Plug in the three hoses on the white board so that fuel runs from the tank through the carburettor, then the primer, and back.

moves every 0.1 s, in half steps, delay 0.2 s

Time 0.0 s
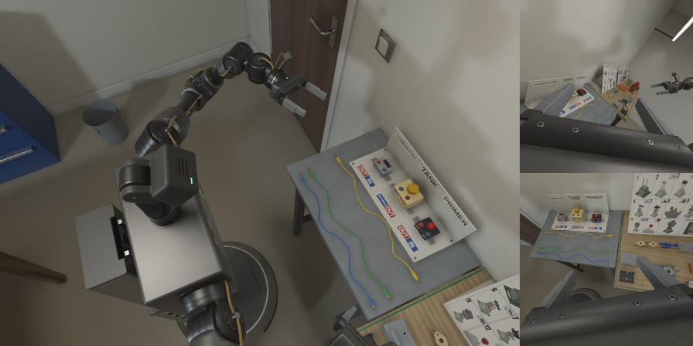C562 R549703260551574544567498426110e479655178 L528696413576508435440469426110e431732469

hold
R500496500 L500496500
R500486500e500486500 L500486500e500486500
R500470500e500470500 L500470500e500470500
R500456500e500458500 L498456499e500456500
R498446499e496450502 L498446499e503450502
R498448499e496450502 L500446500e503450502
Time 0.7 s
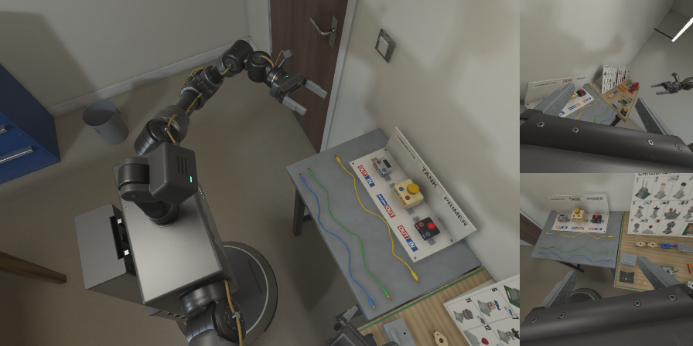C562 R549699261551574544567498426110e479650178 L529692413576508435440469426110e431727469

R500452500e499454502 L500452500e502454501
R500456500e500458500 L500458500e500458500
R500458500e500458500 L500458500e500458500
R500458500e500456500 L500456500e500458500
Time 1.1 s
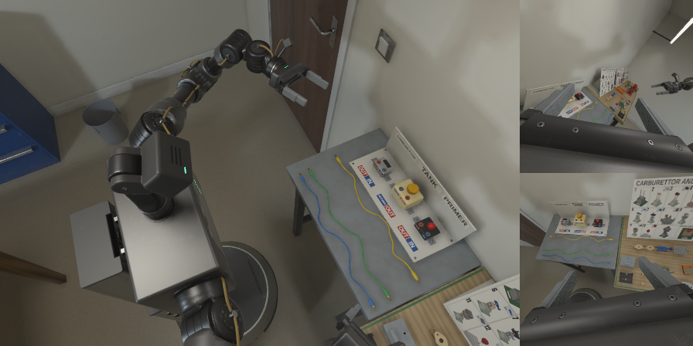C562 R549690260551574544567498426110e478642178 L528683413576508435440469426110e432719469

R500456500e502456501 L500456500e500456500
R500458500e503458499 L500458500e498458499
R500456500e501456498 L500456500e498456499
R500454500e500454500 L500454500e498454499
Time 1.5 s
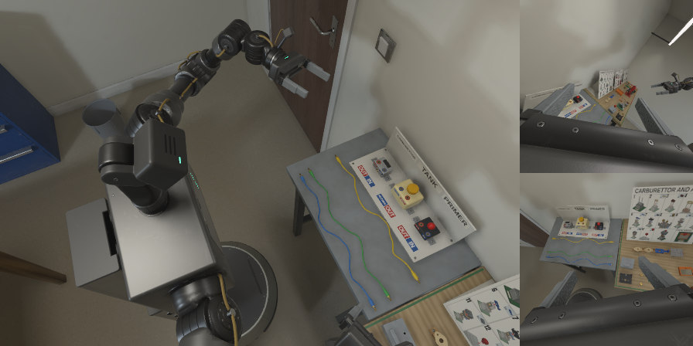C562 R549681260551574544567498426110e478634178 L528674413576508435440469426110e432711469

R500454500e500454500 L500454500e498454499
R500464500e504460498 L498464499e497460498
R500478500e506474499 L500478500e495474497
L500492500
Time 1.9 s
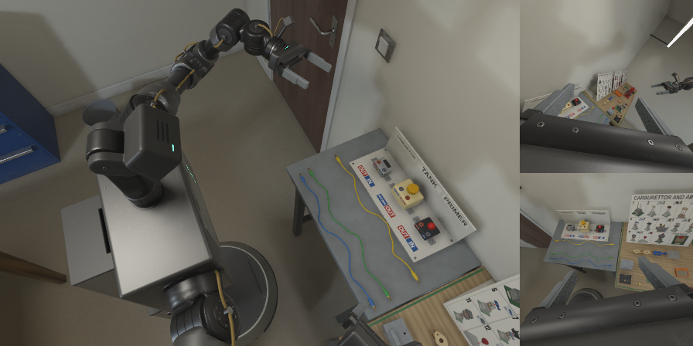C562 R549671260551574544567498426110e479623178 L528664413576508435440469426110e431700469

hold
R500498500
hold
hold
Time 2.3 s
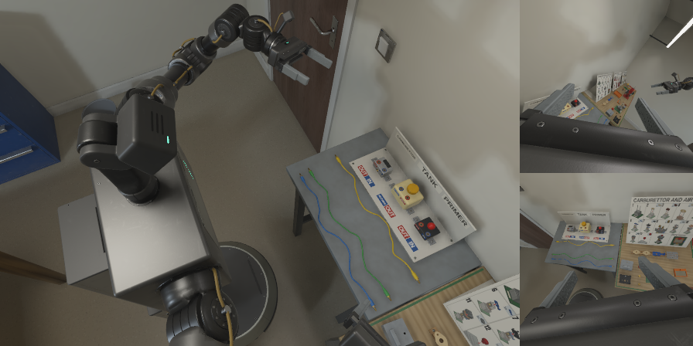C562 R549670260551574544567499426110e479621178 L528663413576508435440469426110e431698469

hold
B500500503
R500500500 B499500509
B498500518
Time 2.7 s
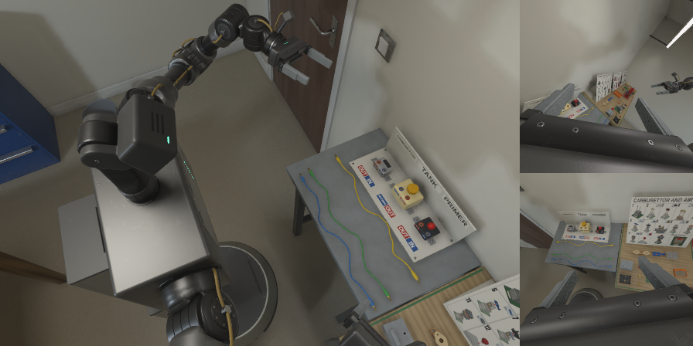C562 R549670260551574544567498426110e479621178 L528663413576508435440469426110e430698469

B497500526
R498498503 L496498502 B496500534
B495500540
B494500547
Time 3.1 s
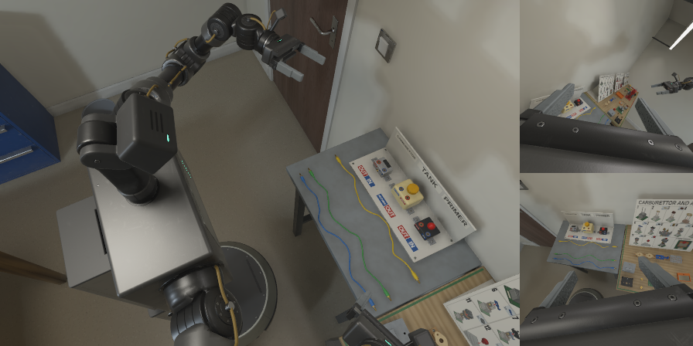C562 R551670266548574546570499429110e485621180 L523663417579508439444469423110e423698469

L499500502 B493500554
R500500500 B493500560
R499500502 L497500501 B492500566
B492499570
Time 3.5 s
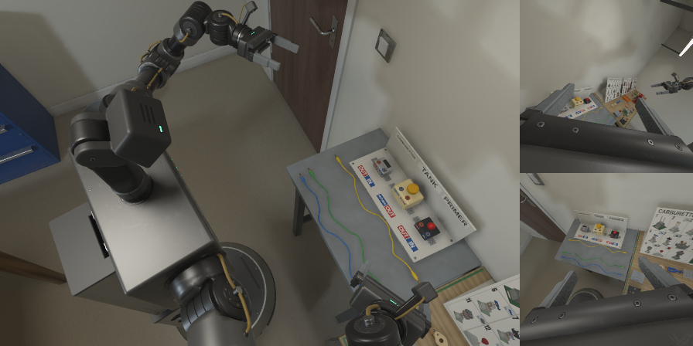C562 R554670283542574552579498439110e501621189 L506663429586508450455469416110e400698466

L497500501 B491499575
L497498501 B491499577
B490499579
B490499584
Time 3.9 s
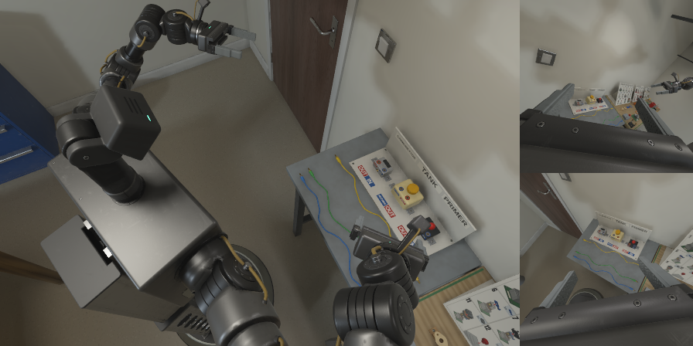C562 R555670314528574561591498460110e528621213 L473663445596508472476469408110e357698453

R500498500 B490499584
B490499585
B490499584
B490499582
